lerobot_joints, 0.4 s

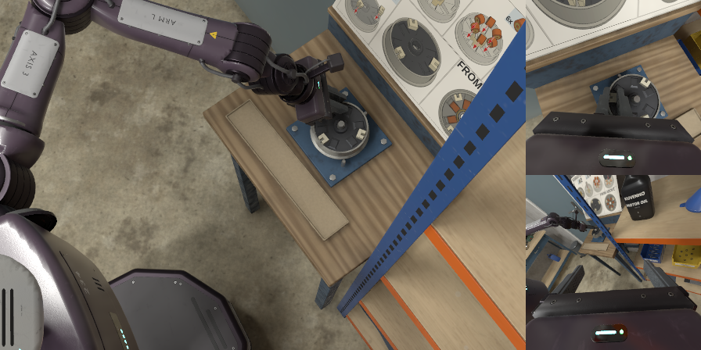R joints 83 128 -69 121 -50 56 -88, 348 -391 316, 52 69 -51, 54 -72 -43, 110. L joints 94 50 -110 94 -38 -12 -70, 638 198 76, 55 -21 -81, -36 -93 0, 12. Torso joints 726. Base. Camera 332 -192 1291, 9 26 -96, 89 -46 -4
{"right_j1.pos": 82.7, "right_j2.pos": 127.7, "right_j3.pos": -69.2, "right_j4.pos": 121.0, "right_j5.pos": -49.8, "right_j6.pos": 56.3, "right_j7.pos": -88.1, "right_grip.pos": 100, "left_j1.pos": 94.0, "left_j2.pos": 50.0, "left_j3.pos": -110.5, "left_j4.pos": 94.0, "left_j5.pos": -38.4, "left_j6.pos": -12.3, "left_j7.pos": -70.5, "left_grip.pos": 11, "t1.pos": 725.6, "forward.pos": 0.0, "left.pos": 0.0, "turn_left.pos": 0.0}

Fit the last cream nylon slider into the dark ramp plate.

{"right_j1.pos": 82.7, "right_j2.pos": 127.7, "right_j3.pos": -69.2, "right_j4.pos": 121.0, "right_j5.pos": -49.8, "right_j6.pos": 56.2, "right_j7.pos": -88.1, "right_grip.pos": 100, "left_j1.pos": 93.7, "left_j2.pos": 49.8, "left_j3.pos": -110.5, "left_j4.pos": 94.0, "left_j5.pos": -38.2, "left_j6.pos": -12.5, "left_j7.pos": -70.5, "left_grip.pos": 25, "t1.pos": 725.6, "forward.pos": 0.0, "left.pos": 0.0, "turn_left.pos": 0.0}
